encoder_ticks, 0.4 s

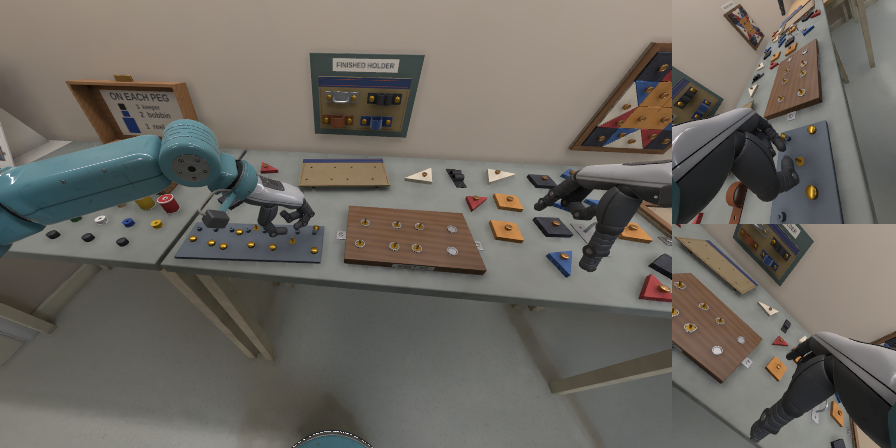R joints 122 79 -85 133 78 -82 54, 468 -311 132, 0 0 -100, 100 0 0, 72, tips 15 -12 123, 16 105 124, 6 44 75. L joints 97 52 -79 116 82 -60 9, 511 130 36, 0 0 -100, -56 83 0, 4, tips 17 -33 107, 18 -61 108, 6 -43 74. Torso joints 177. Base. Head 5 46. Camera 208 8 380, 70 7 -72, 9 -100 0
3439,2952,1081,3556,2934,1114,2660,72,15,-12,123,16,105,124,6,44,75,3150,2640,1150,3373,2983,1366,2155,4,17,-33,107,18,-61,108,6,-43,74,177,0,0,2048,2109,2568

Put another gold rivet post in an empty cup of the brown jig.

3439,2952,1081,3556,2934,1114,2660,72,15,-12,123,16,106,124,6,44,74,3130,2635,1145,3362,2987,1383,2113,4,17,-33,107,18,-60,108,6,-43,74,177,0,0,2048,2109,2568
